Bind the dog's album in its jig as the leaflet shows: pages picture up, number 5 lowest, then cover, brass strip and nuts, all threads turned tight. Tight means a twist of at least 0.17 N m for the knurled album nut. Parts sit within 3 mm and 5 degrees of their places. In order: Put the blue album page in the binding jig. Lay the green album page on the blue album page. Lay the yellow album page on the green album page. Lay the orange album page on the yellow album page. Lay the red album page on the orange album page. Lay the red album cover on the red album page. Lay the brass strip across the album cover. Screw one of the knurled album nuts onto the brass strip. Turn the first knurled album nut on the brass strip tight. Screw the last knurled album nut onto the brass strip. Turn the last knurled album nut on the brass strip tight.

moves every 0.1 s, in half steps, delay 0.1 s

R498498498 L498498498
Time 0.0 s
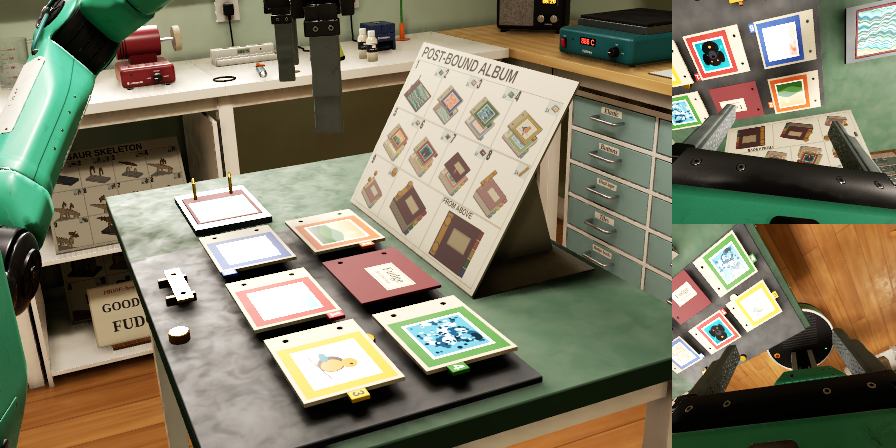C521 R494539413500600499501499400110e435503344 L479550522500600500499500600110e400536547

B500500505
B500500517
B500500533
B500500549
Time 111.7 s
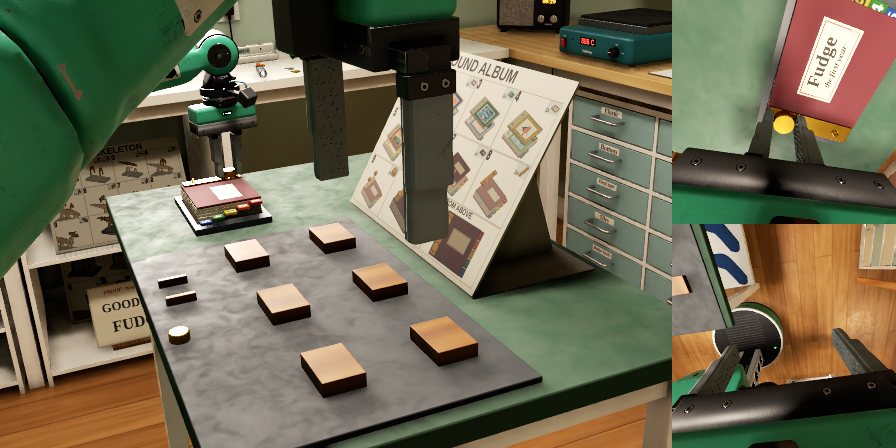C521 R500539357500600500540499408110e453526289 L442608596500600500408499462024e356566563

L498498498500614500500
L498498498500612500500e504502500
L498498498500614500500
L498498498500614500500
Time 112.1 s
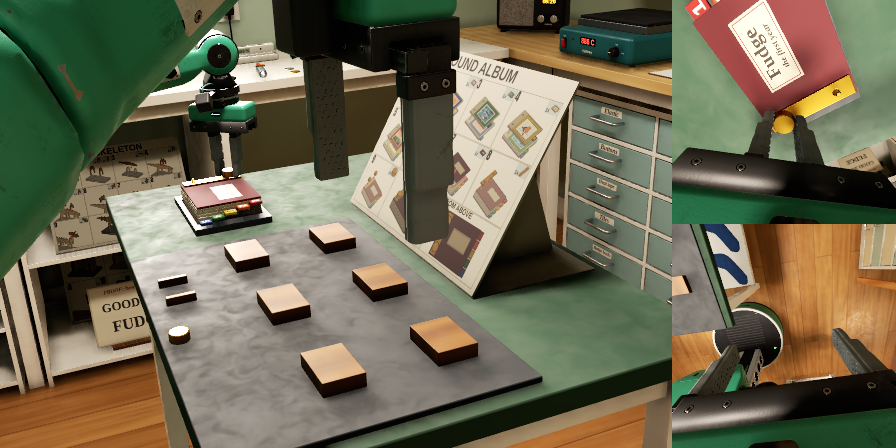C521 R500539357500600500539500408110e453526289 L442608596499600500409499542024e356567564

L498498498500616500500e502500500
L498498498500614500500
L498498498500614500500
L498498498500614500500e502502500
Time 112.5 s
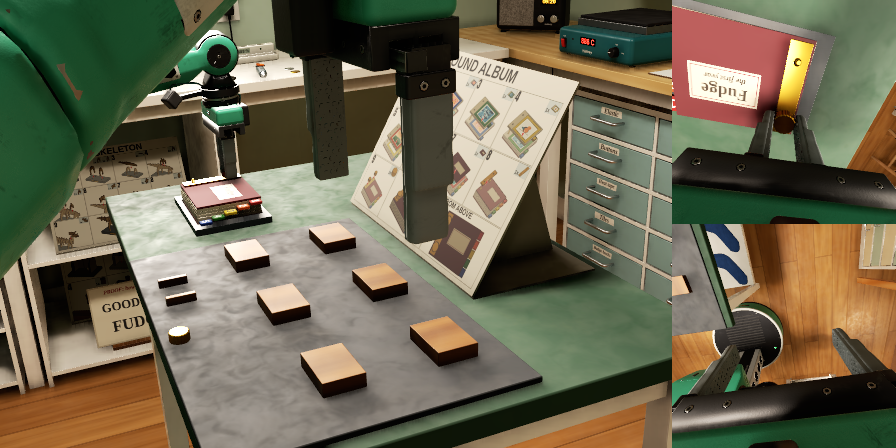C521 R500539357500600500540499408110e453526289 L442608596500600500470500595024e356567564

L498498498500616500500
L500498498500614500500
L498498498500614500500e504500500
L498498498500614500500
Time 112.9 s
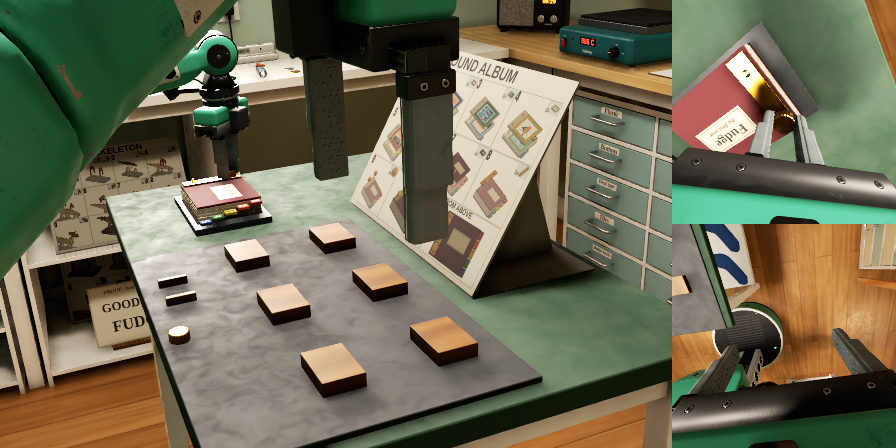C521 R500539357500600500540500408110e453526289 L442608596500600500551500586024e356568564

L498498498500612500500
L498498498500614500500
L498498498500614500500e504500500
L498498498500614500500
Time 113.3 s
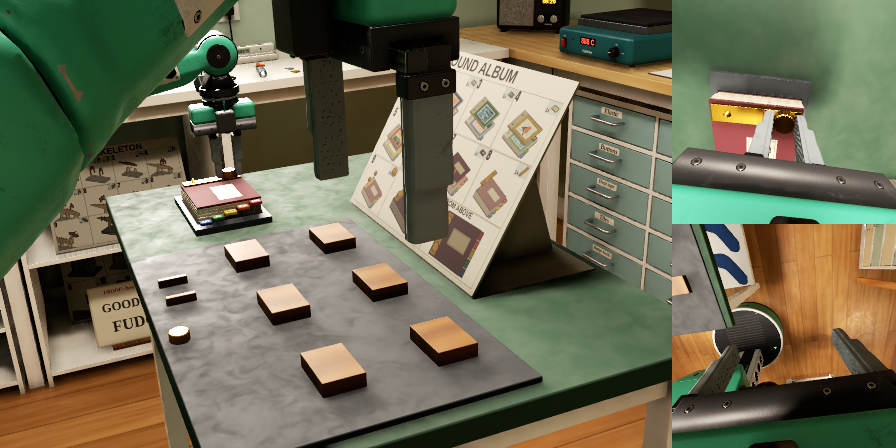C521 R500539357500600500540500408110e453526289 L442608596500600500598500521024e356570564

L498498498500614500500
L498498498500614500500e506500500
L498498498500614500500
L498498498500606500500
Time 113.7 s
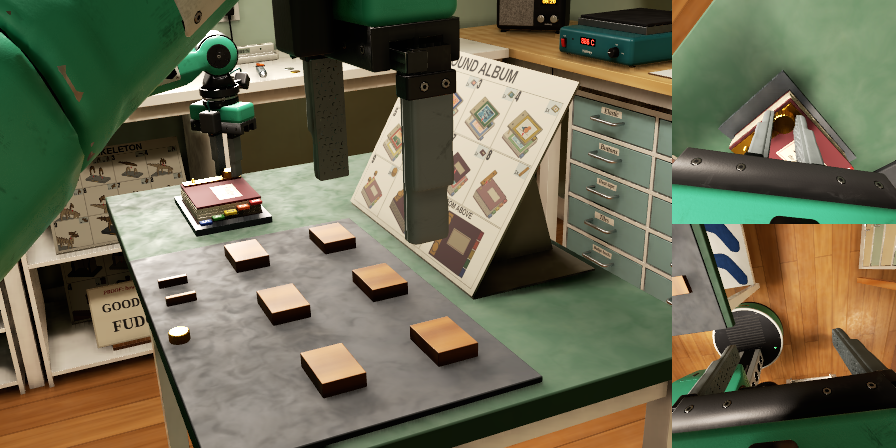C521 R500539357500600500539500408110e453526289 L442608596500600500581500442024e356570564

L498498498500568500500
L498498498500526500500
hold
hold
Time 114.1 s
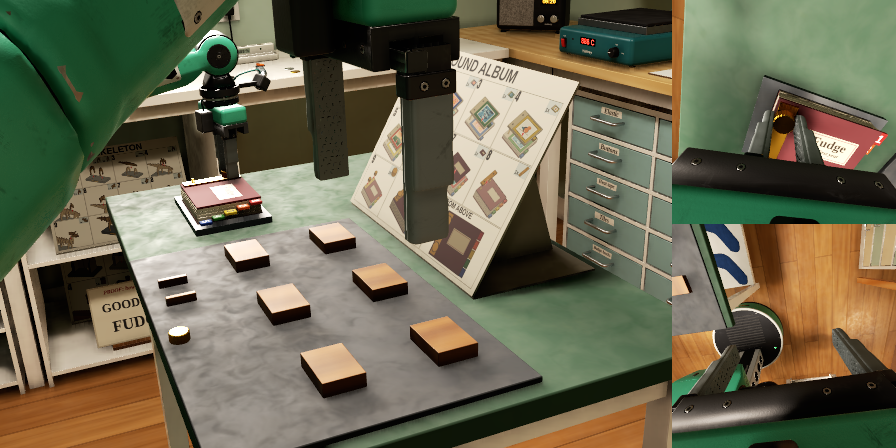C521 R500539357500600500540500408110e453526289 L442608596500600500552500414024e356571564

L498498498500498500511
L498498498500488500500
L498498498500446500500e502492498
L500498498500402500500
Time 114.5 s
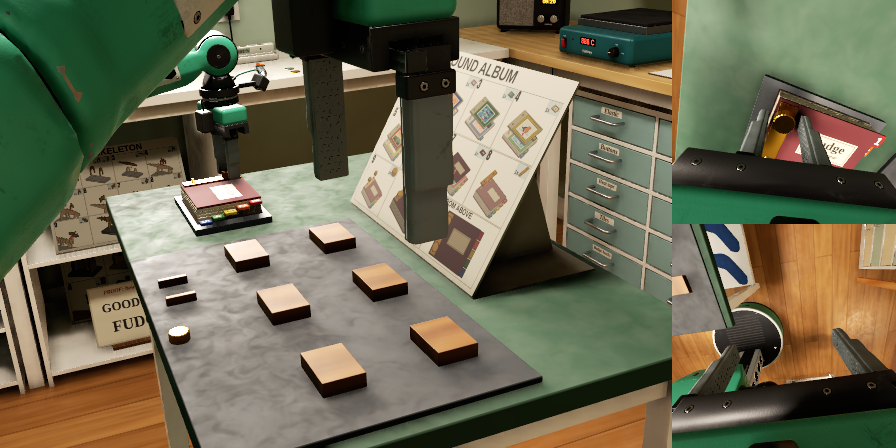C521 R500539357500600500540499408110e453526289 L442608596500600500558500418035e356571564

L500496498502380500500
L498498498500378500500e504496500
L498498500500376500500
L498496500500376500500e502492498
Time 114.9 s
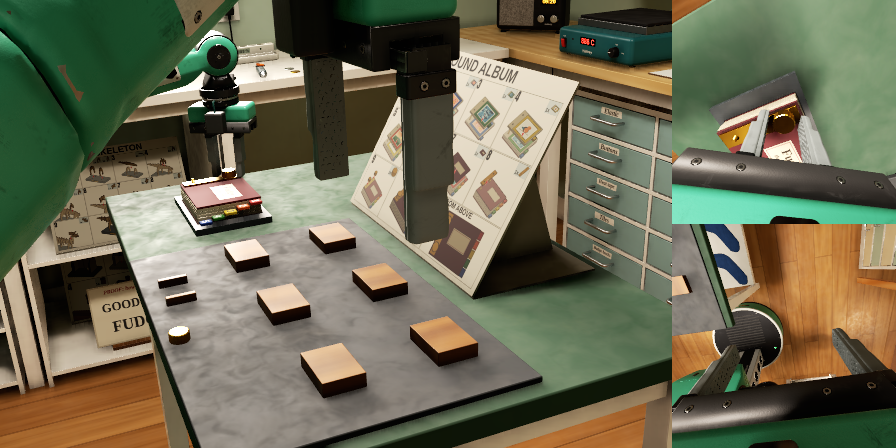C521 R500539357500600500540499408110e453526289 L442608596500600500600500490035e356570564

L498498498500376500500
L498498498500378500500
L498498498500376500500e502492498
L500498498500376500500
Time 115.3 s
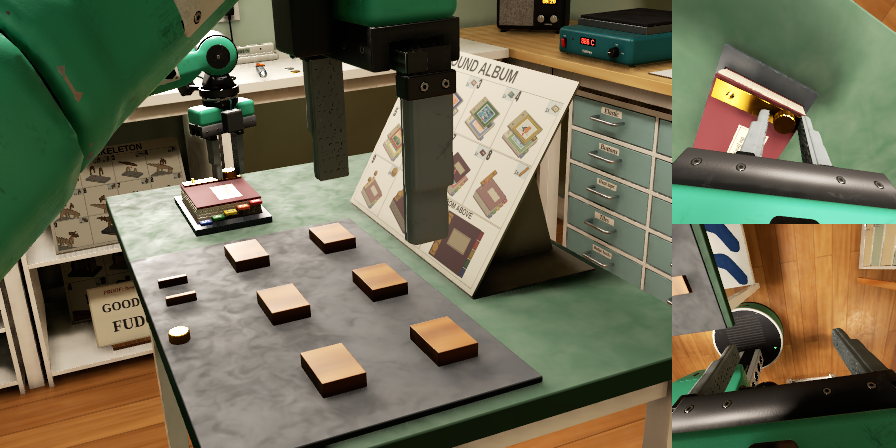C521 R500539357500600500539500408110e453526289 L442608596500600500570500572035e356569564

L500496498500378500500
L498498498500378500500e502492498
L498498498500376500500
L498496498500376500500
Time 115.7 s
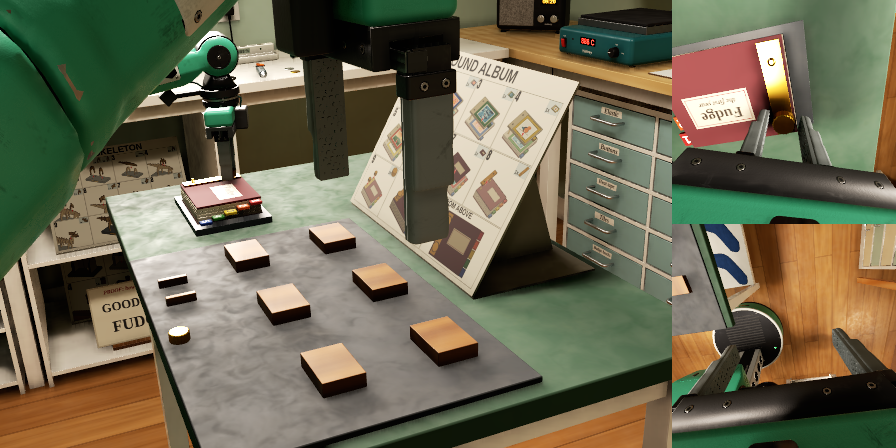C521 R500539357500600500540499408110e453526289 L442608596500600500487500599035e356568564

L498498500500376500500e504494498
L498498500500378500500
L500496498500376500500
L498498498500376500500e502496498
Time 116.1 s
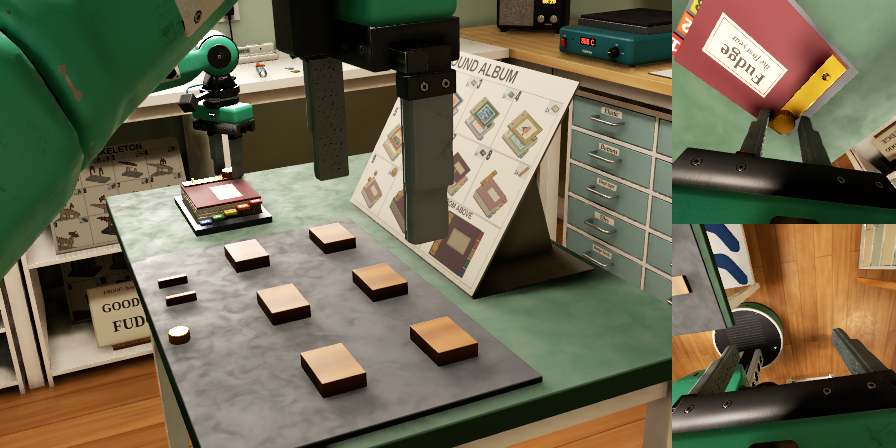C521 R500539357500600500540500408110e453526289 L442608596499600500414499551035e356567563

L498498498500378500500
L498496498500376498500
L498498498500376498500e502494500
L498498498500376500500
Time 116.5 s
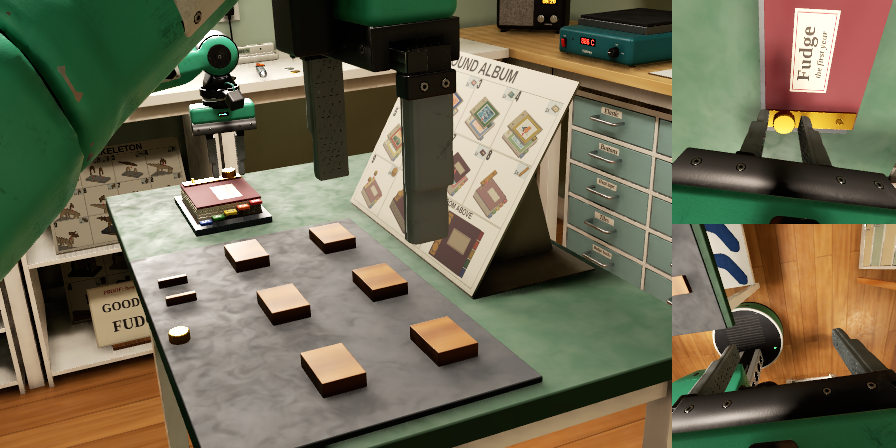C521 R500539357500600500540500408110e453526289 L442608596500600500407500464035e356567563

L500496498500378500500e506492499
L500498498500386500500
L498498498500428500500
L498498500500472500500
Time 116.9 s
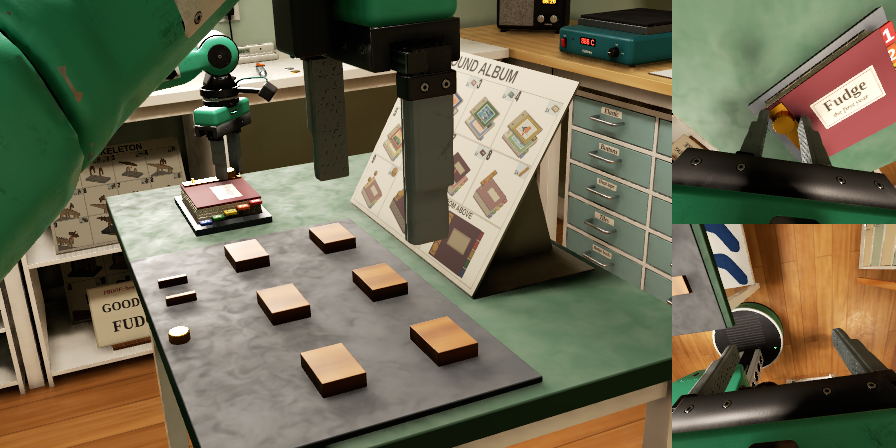C521 R500539357500600500539500408110e453526289 L442608596500600499464499407035e356565563

hold
hold
L498498498502502500465
L498498498502512500500e502492498
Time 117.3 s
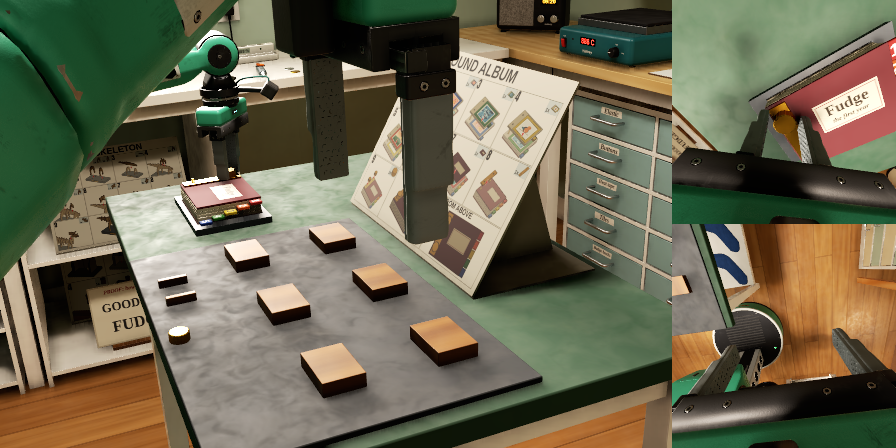C521 R500539357500600500540500408110e453526289 L442608596499600499468499405034e356565563

L498496498500548500500
L498496498500584500500
L498498498500604500500e502502500
L498498498500608500500
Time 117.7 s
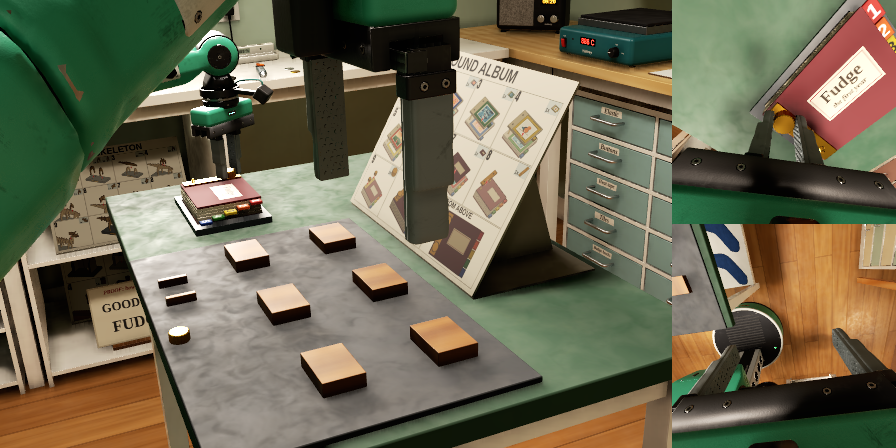C521 R500539357500600500540499408110e453526289 L442608596499600500433500426023e356565563

L498498498500610500500
L498498498500608500500e504506502
L498498498500608500500
L498498498500608500500e504500500
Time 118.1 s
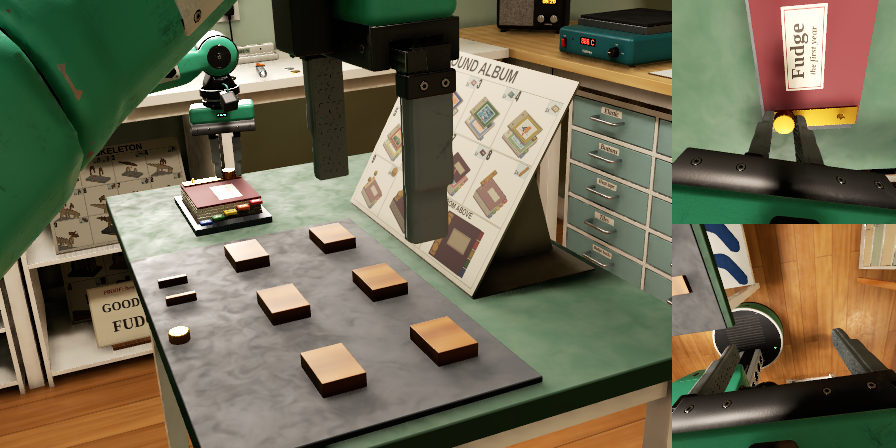C521 R500539357500600500540499408110e453526289 L442608596500600500400500497023e356566563

L498498498500608500500
L498498498500608500500
L498498498500608500500e504498500
L498498498500608500500
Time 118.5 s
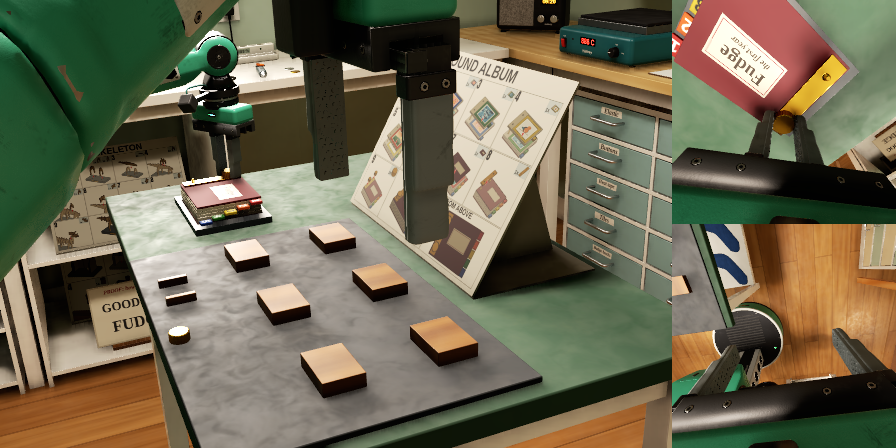C521 R500539357500600500539500408110e453526289 L442608596500600500427500569023e356568564

L498498498500610500500
L498498498500606502500
L498498498500592500500e506500500
L498498498500578500500
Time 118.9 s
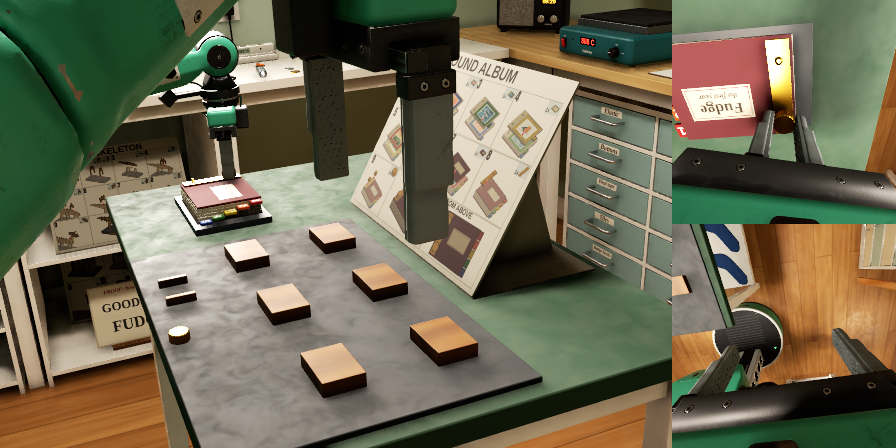C521 R500539357500600500539500408110e453526289 L442608596500600500496500600023e356568564

L498498498500570500500
L498498498500564500500
L498498498500540500500
hold
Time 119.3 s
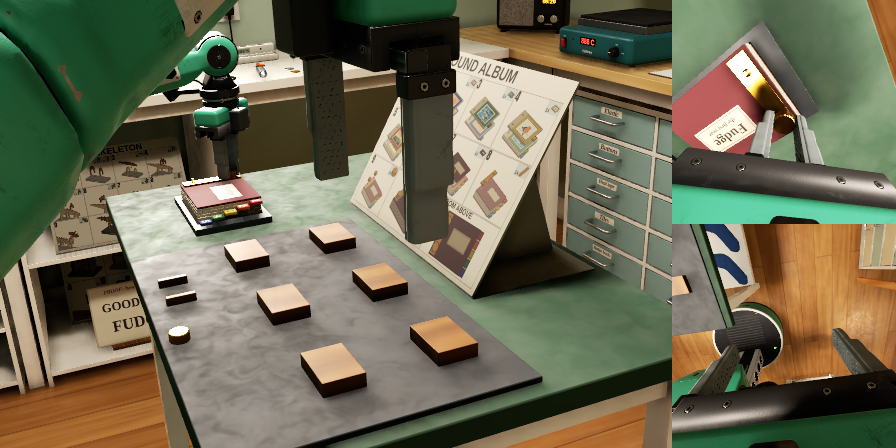C521 R500539357500600500540500408110e453526289 L442608596500600500543500590023e356569564

hold
hold
L498498498500518500500
L498498498500534500500e502492498
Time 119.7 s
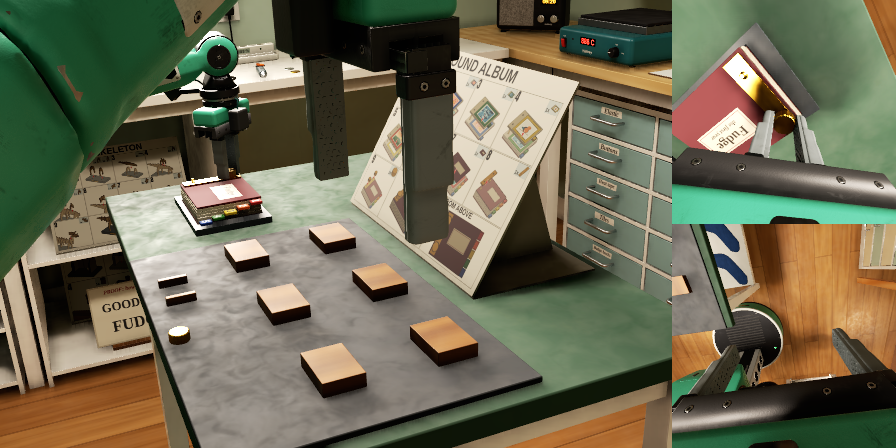C521 R500539357500600500540500408110e453526289 L442608596500600500546500589023e356569564

L498498498500542500500
L498498498500544500500
L498498498500544500500
L498498498500542500500
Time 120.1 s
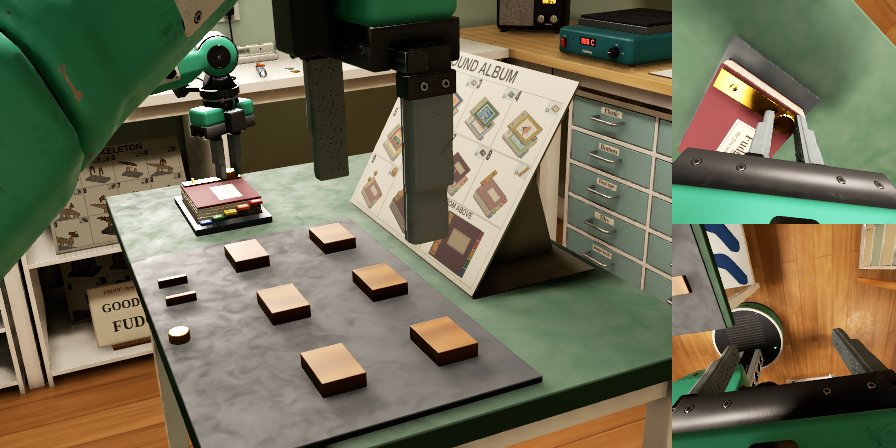C521 R500539357500600500540499408110e453526289 L442608596500600500570500571023e356568564

L498498498500532500500
L498498498500520500500
L498498498500516500500
L498498498500516500500
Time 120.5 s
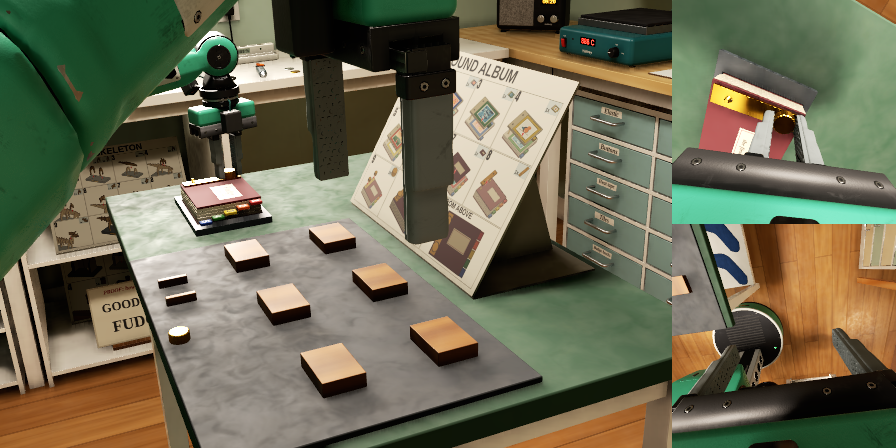C521 R500539357500600500540500408110e453526289 L442608596500600500583500556024e356569564

L498498498500516500500
L498498498500514500500
L498498498500510500500
hold
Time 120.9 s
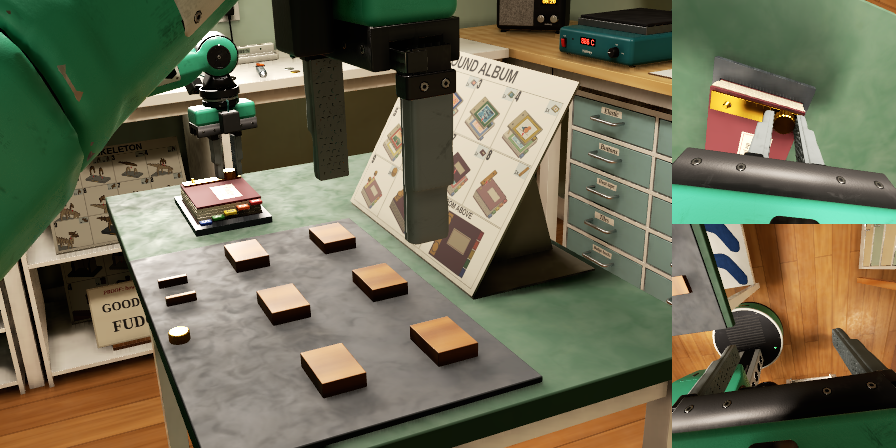C521 R500539357500600500540500408110e453526289 L442608596500600500588500548024e356569564

hold
L498498498500512500500
L498498498500524500500
L498498498500530500500
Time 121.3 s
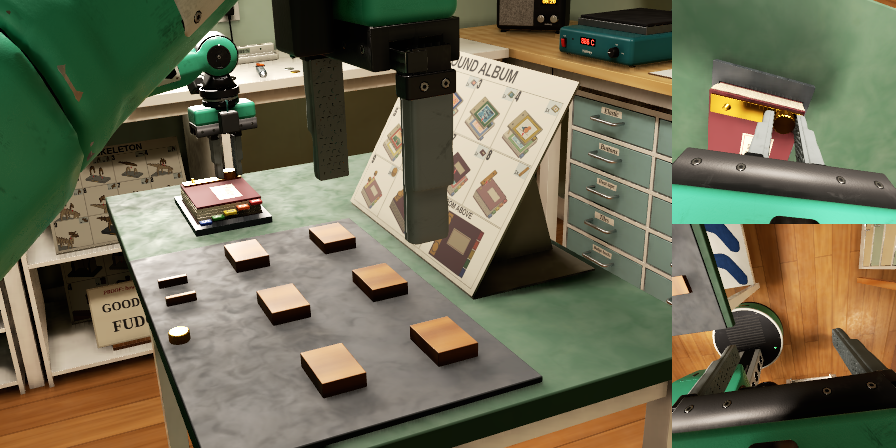C521 R500539357500600500540500408110e453526289 L442608596500600500591500542024e356569564

L498496498500528500500
L498496498500518500500e504492498
hold
hold
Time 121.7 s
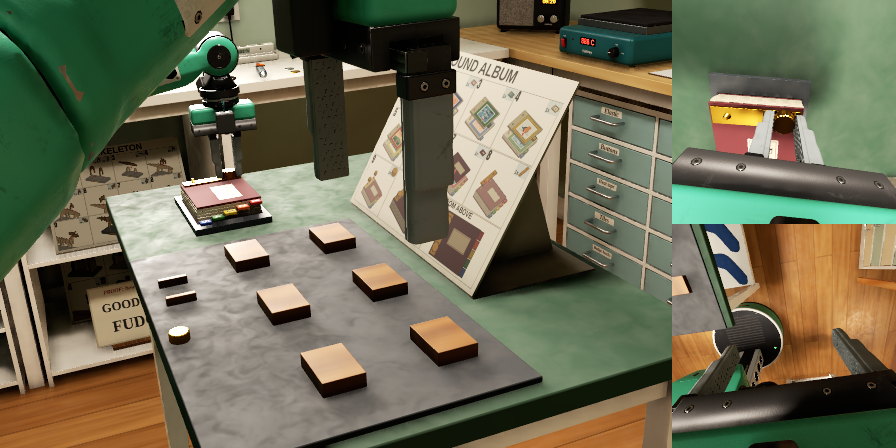C521 R500539357500600500539499408110e453526289 L442608596500600499596500527023e356569564

hold
L498496498502510500500
L498496498502518500500
L498498498500520500500
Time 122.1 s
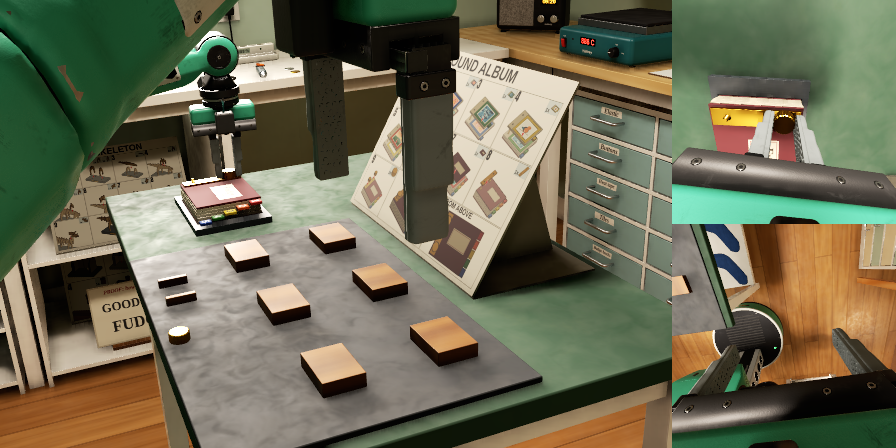C521 R500539357500600500540500408110e453526289 L442608596500600500597500523023e356569564

L498498498500496500500
hold
hold
hold
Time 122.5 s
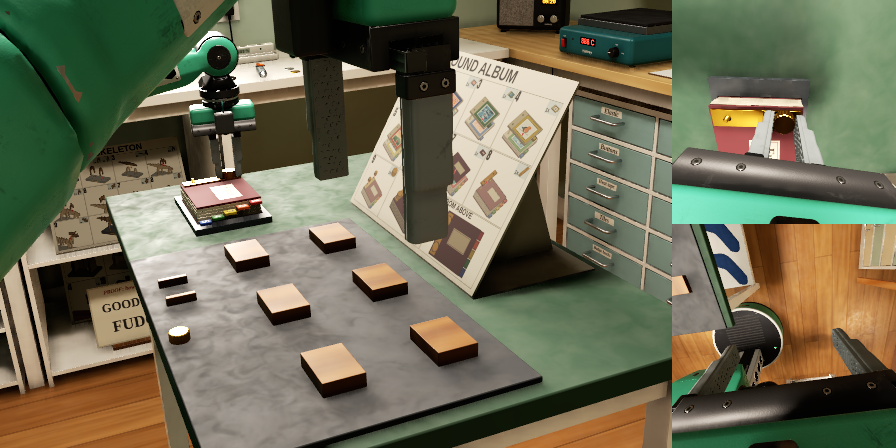C521 R500539357500600500540500408110e453526289 L442608596500600500597500523023e356569564

hold
L498498498500498500522
hold
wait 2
L500492500
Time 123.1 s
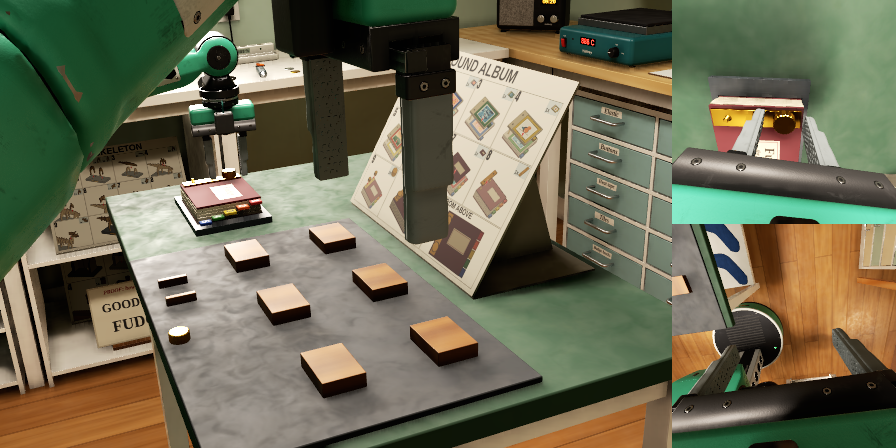C521 R500539357500600500540500408110e453526289 L442608596500600500597500523045e356569564

L500470498
L499450492
L499446470
L499456440500494500500e494484496
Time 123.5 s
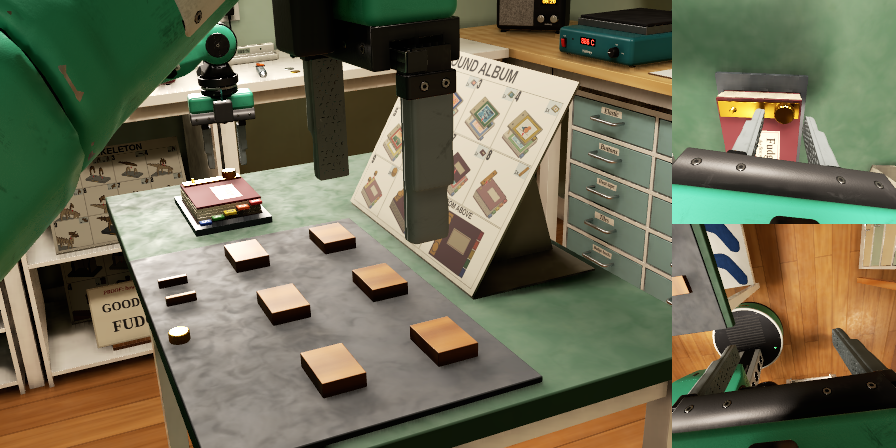C521 R500539357500600500540499408110e453526289 L442602595500600500597500524045e357568564

L500476402500472500500e484490497
L498494373500446500500e480498498
L497504361500426500500e484498499
L500508359498414500500e494492498
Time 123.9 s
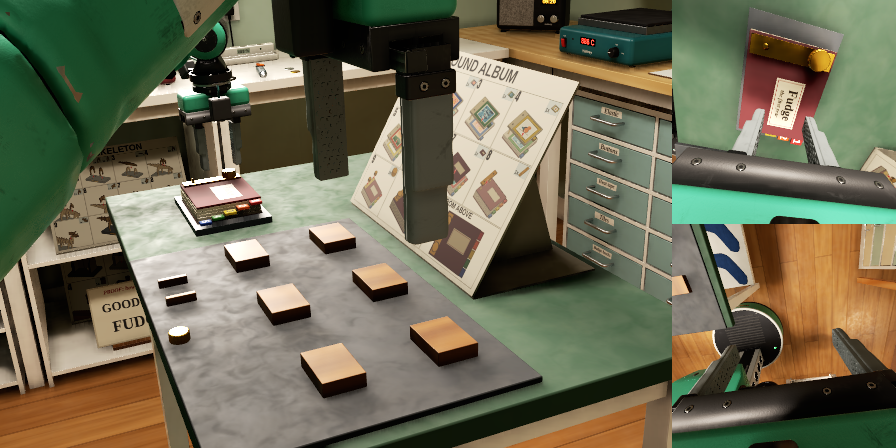C521 R500539357500600500539500408110e453526289 L442598573500600501588500548045e353566563

L500510357498410500500
L500512357498408500500
L500512356498408500500e523474494
L500510357498408500500e531462491
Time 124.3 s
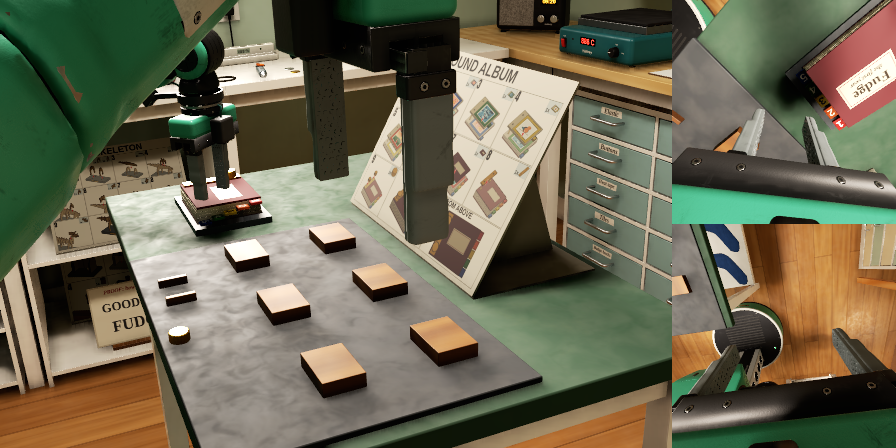C521 R500539357500600500539499408110e453526289 L442600544500600501540499592045e353564563

L500510359498410500500e539456487
L500510356496408500500e548448482
L500512356496408500500e556440475
L500510357498408500500e565430465
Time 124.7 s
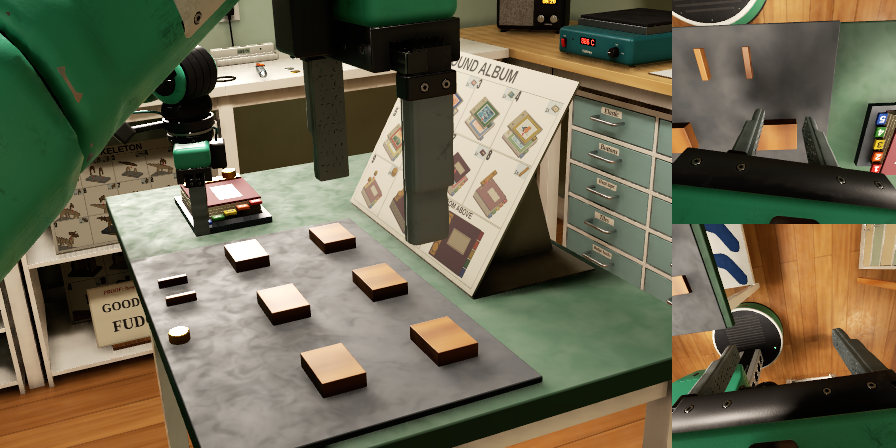C521 R500539357500600500539499408110e453526289 L443602515500600501476499597045e361555560

L500510357498408500500e574426456
L500510359498414498500e577422444
L499512361498430498500e582422435
L499510371498452500500e580430430
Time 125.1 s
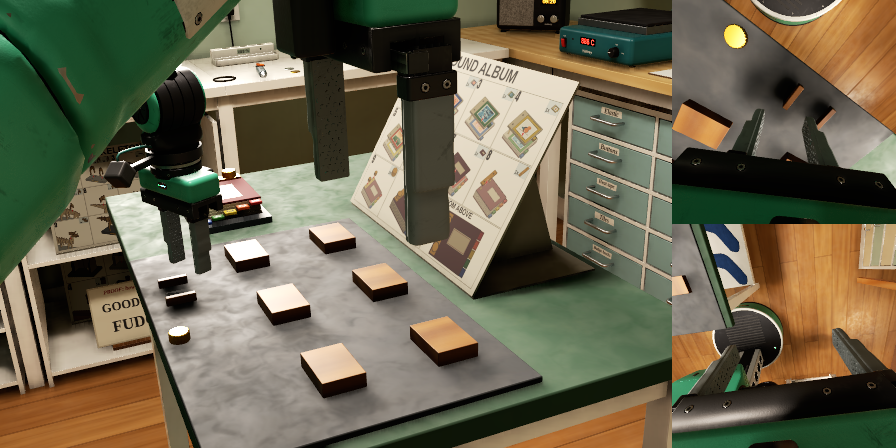C521 R500539357500600500540500408110e453526289 L443605486500600501423499564045e375539551

L500506400498476500500
L500504432
L499502466
hold
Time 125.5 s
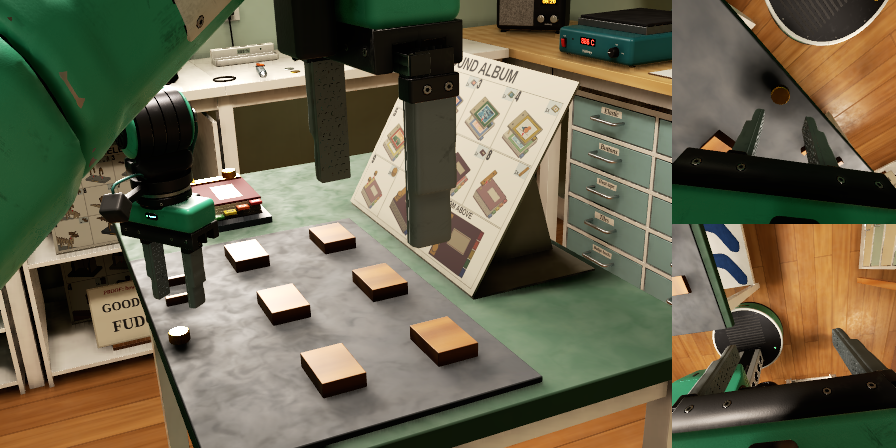C521 R500539356500600500540500408110e453526289 L444606467500600501414499551045e389528538

hold
L498500500498500500500
hold
hold
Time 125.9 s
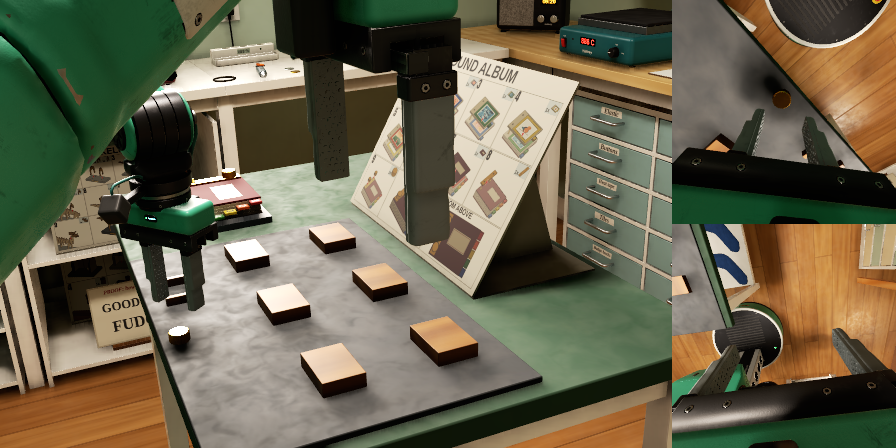C521 R500539356500600500540500408110e453526289 L444606466500600500414500551045e390528538

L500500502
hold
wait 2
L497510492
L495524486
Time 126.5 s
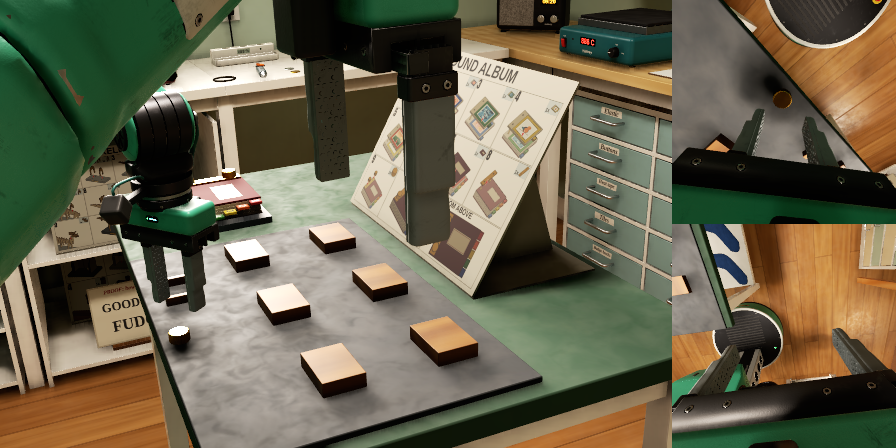C521 R500539356500600500540500408110e453526289 L444607467500600500414500551045e390528538

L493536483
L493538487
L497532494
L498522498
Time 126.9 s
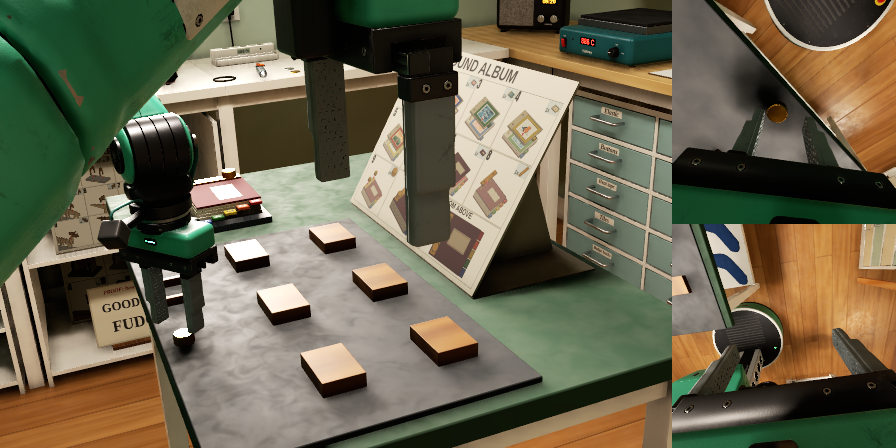C521 R500539356500600500539500408110e453526289 L443613464500600500414500551045e394528536

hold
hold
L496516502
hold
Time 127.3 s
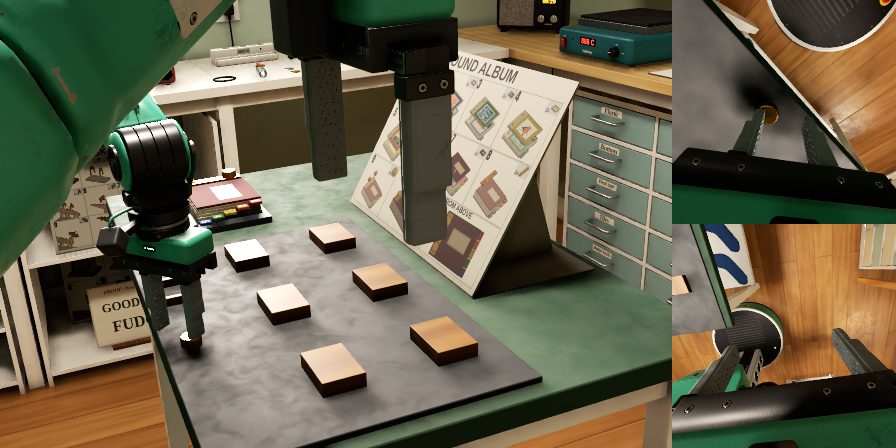C521 R500539356501600500540500408110e453526289 L443614463502600500414502551045e395529537

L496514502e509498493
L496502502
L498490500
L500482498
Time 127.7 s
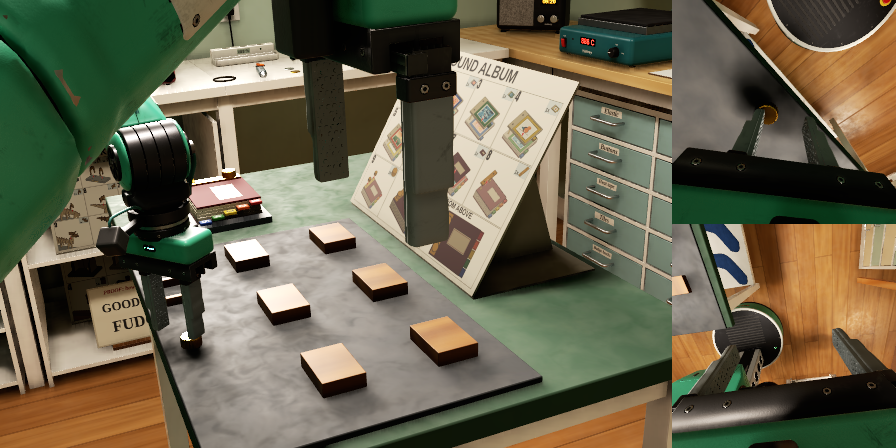C521 R500539356500600500539500408110e453526289 L443614463501600499414501551045e394528537

L504480494
L513486487
L522492482
L515498487
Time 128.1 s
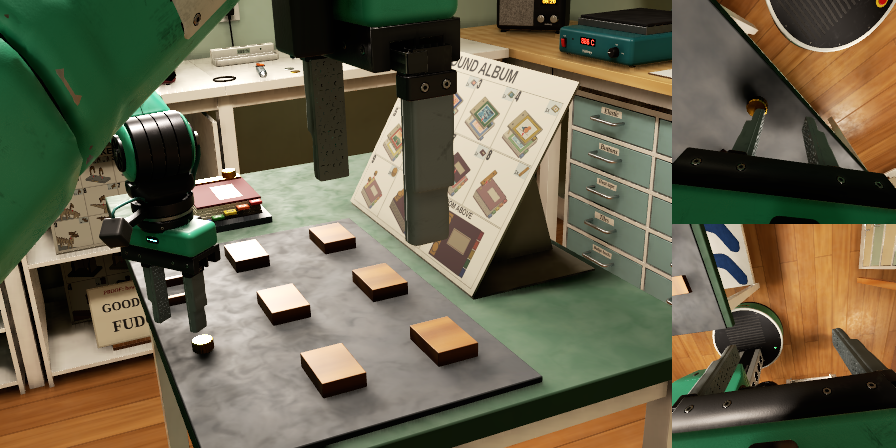C521 R500539356500600500539500408110e453526289 L445611462500600500414500551045e396527535

hold
hold
hold
L498498500
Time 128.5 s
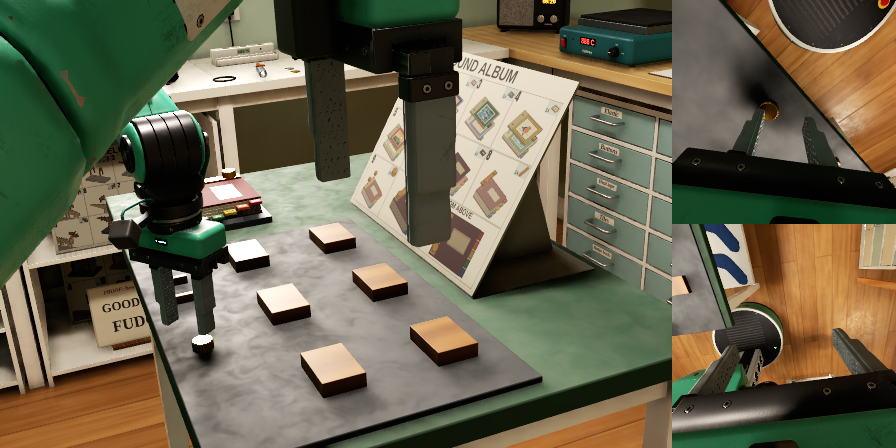C521 R500539356500600500540500408110e453526289 L447611460500600500414500551045e398527533

hold
L504500496
L513502491500502500500
L519508486
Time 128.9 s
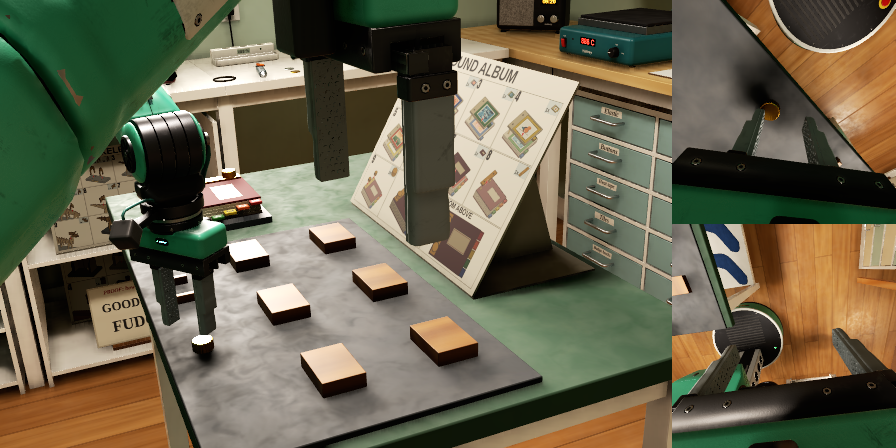C521 R500539356500600500540500408110e453526289 L448611460500600500414500551045e398527533

L517518487
L509524493e521502490
L502522498
L498514500
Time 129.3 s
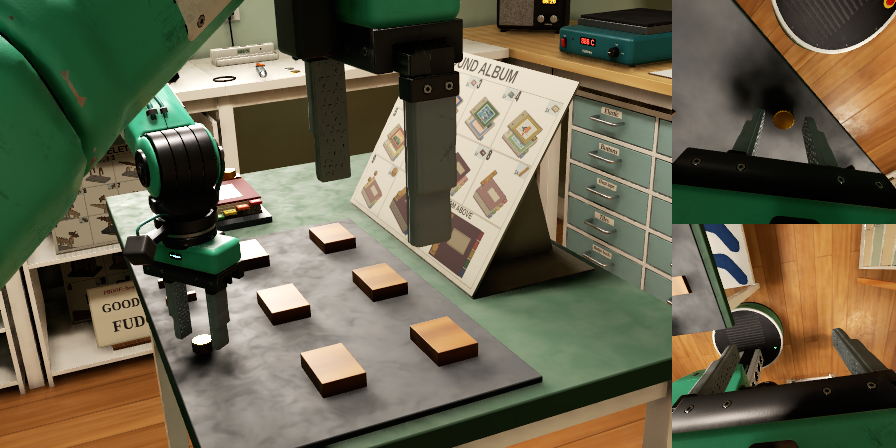C521 R500539356500600500540500408110e453526289 L451615457500600500415500552045e404527530

hold
hold
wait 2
L498498500500500498460
L498498500500500498460
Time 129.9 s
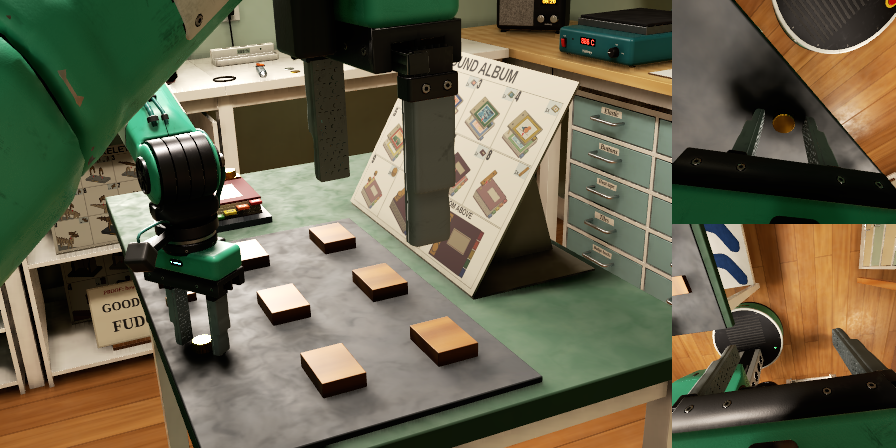C521 R500539356500600500540500408110e453526289 L451616457500600500415500552045e404527530

L498498500498500500460
L498500500498500500476
L498496502500500500500
L498478502
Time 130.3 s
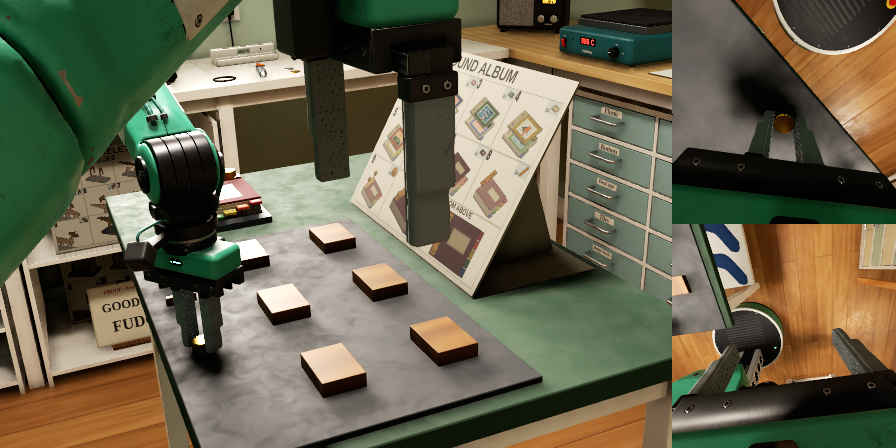C521 R500539356500600500540500408110e453526289 L451616457500600500414501552024e404528530

L498454504
L495430518
L491422539500496500500e442490525
L484444577500478500500e422502542
